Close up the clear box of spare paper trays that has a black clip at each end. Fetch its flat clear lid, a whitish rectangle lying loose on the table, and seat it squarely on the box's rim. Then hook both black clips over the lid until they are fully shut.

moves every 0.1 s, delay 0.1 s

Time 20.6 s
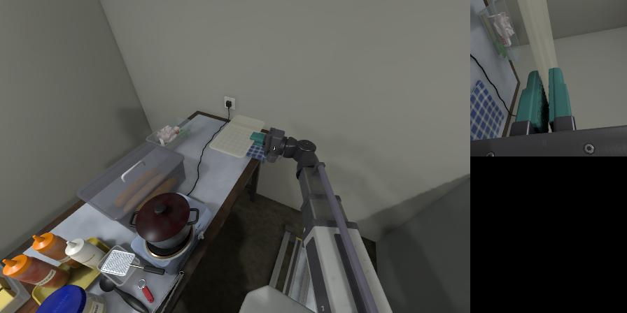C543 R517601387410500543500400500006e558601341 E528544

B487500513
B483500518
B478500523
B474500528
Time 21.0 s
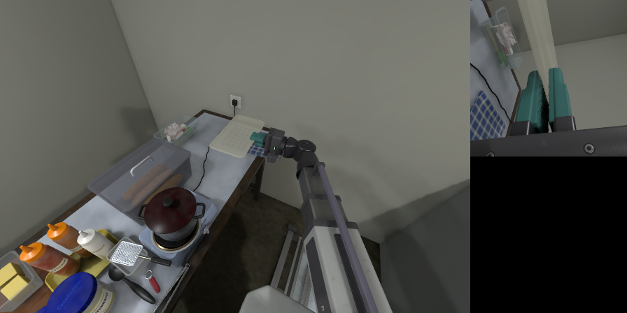C543 R517601387410500543500400500006e558601341 E528544

B469501532
B464502536
B460503540
B456505543
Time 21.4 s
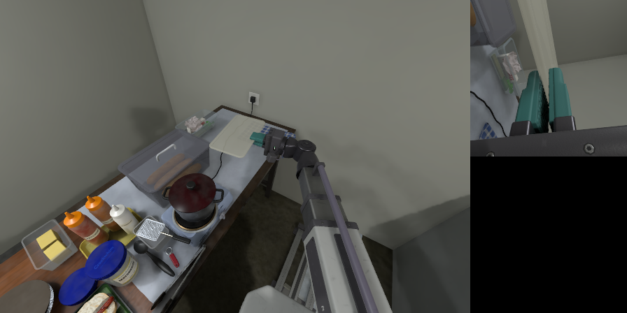C543 R517601387410500543500400500006e558601341 E528544

B452507546
B447509550
B443511553
B439514557
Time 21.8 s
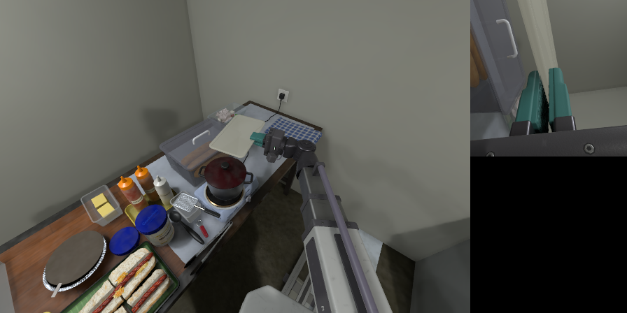C543 R517601387410500543500400500006e558601341 E528544

B438518558
B436522560
B433525562
B432529564
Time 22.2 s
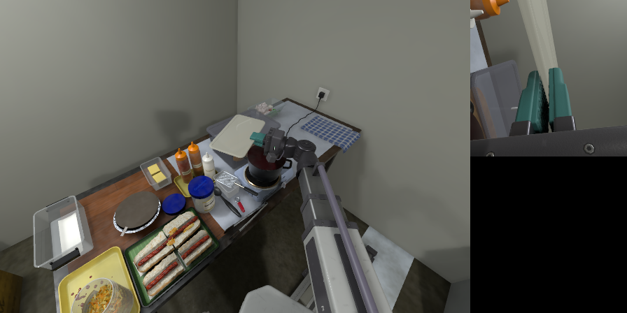C543 R517601387410500543500400500006e558601341 E528544

B431533566
B431537567
B433541566
B435544567
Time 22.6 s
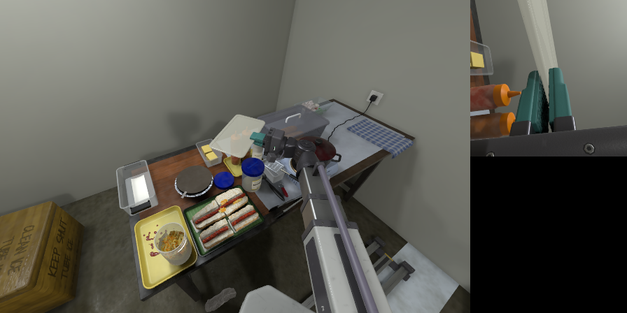C543 R517601387410500543500400500006e559601341 E528544

B438546567
B440549567
B444551565
B447553564
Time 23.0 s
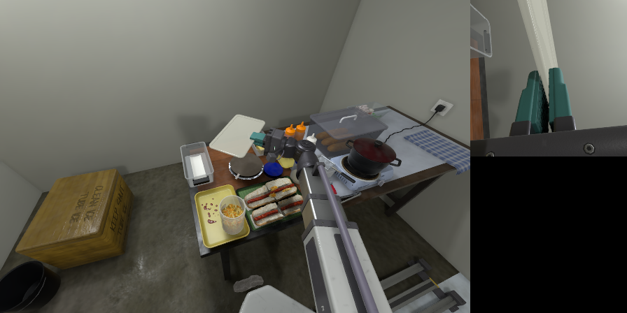C543 R517601387410500543500400500006e559601341 E528544

B452553562
B456553561
B461552559
B465551557
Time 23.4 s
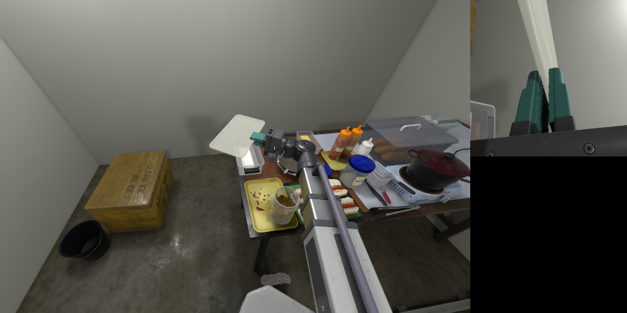C543 R517601387410500543500400500006e559601341 E528544

B469549554
B473546550
B477543547
B481541544
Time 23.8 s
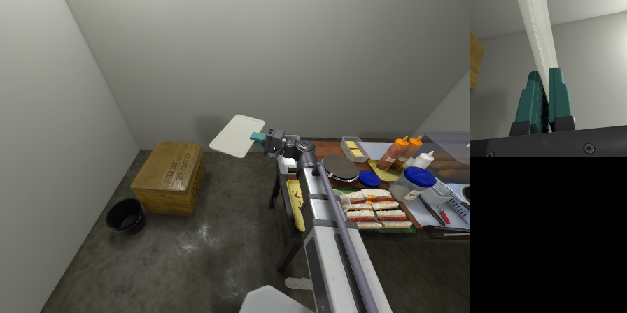C543 R517601387410500543500400500006e554601342 E528544

B484537540
B487533536
B489529532
R501500500 B491525528
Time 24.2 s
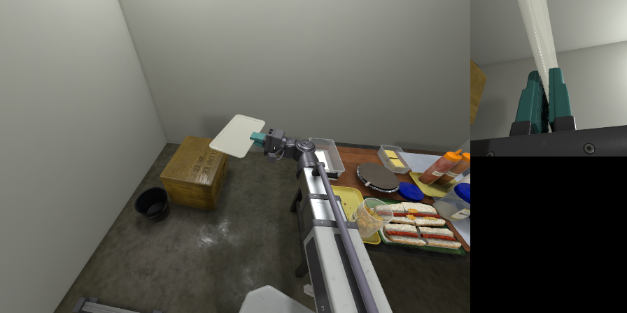C543 R517601387410500543500400500006e559601341 E528544

B494521523
B496517519
B496512514
B497508509
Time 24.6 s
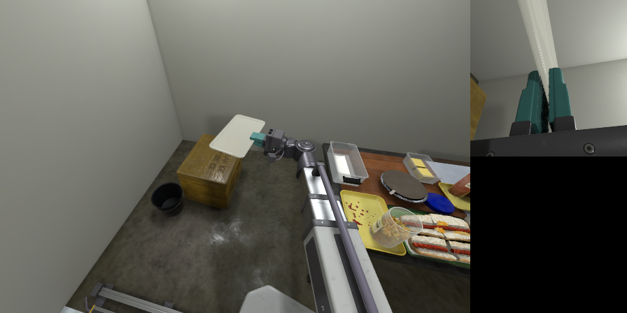C543 R517601387410500543500400500006e558601341 E528544

B499504505
hold
hold
hold
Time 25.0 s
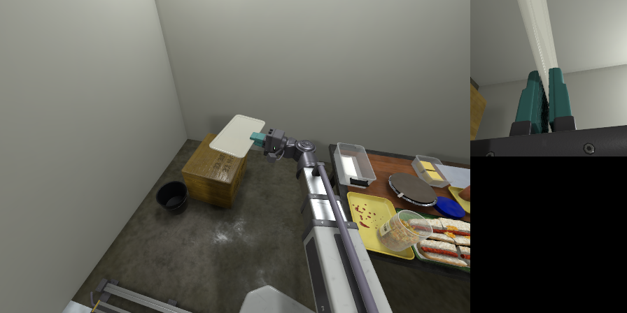C543 R517601387410500543500400500006e559601341 E528544

hold
hold
R508500519500508500500
R518500539500517500500
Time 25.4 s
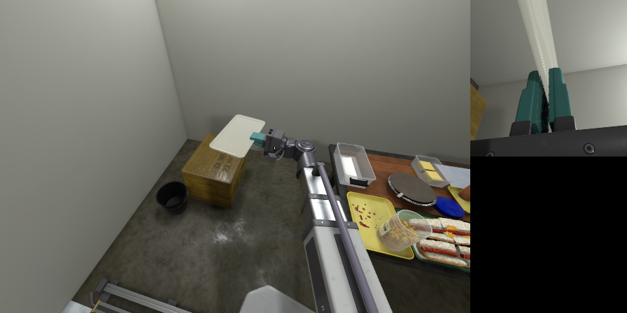C543 R517601387410500543500400500006e558601341 E528544

R531500559500527500500
R540500567500533500500
R549499569500536500500
R554500566500537500500
